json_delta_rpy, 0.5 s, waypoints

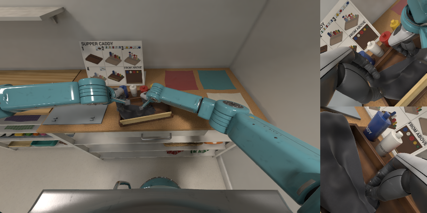R 561 85 829, 0 1 -100, 85 53 0, 0, tips 12 43 125, 20 48 125, 4 48 125. L 467 182 948, 0 0 -100, -100 -7 0, 20, tips 15 -29 125, 21 -65 125, 4 -64 126. Base. Head 0 52. Camera 142 0 1358, 62 0 -79, 0 -100 0

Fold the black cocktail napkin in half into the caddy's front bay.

{"right": {"position": {"x": 0.9, "y": -0.3, "z": 5.5}, "rotation": {"roll": 0.0, "pitch": 0.0, "yaw": -0.1}, "thumb": {"thumb_x": 4.5, "thumb_y": 21.8, "thumb_z": -8.9}, "index": {"index_x": -0.5, "index_y": -14.6, "index_z": -6.8}, "middle": {"middle_x": 0.3, "middle_y": -6.1, "middle_z": -3.2}}, "left": {"position": {"x": 0.2, "y": 0.0, "z": 0.0}, "thumb": {"thumb_x": 0.0, "thumb_y": 0.2, "thumb_z": 0.2}, "index": {"index_x": 0.0, "index_y": 0.2, "index_z": 0.0}}, "base": {"forward": 0.2, "left": 0.0, "turn_left": 0.0}, "head": {"pan": -0.1, "tilt": 0.0}}
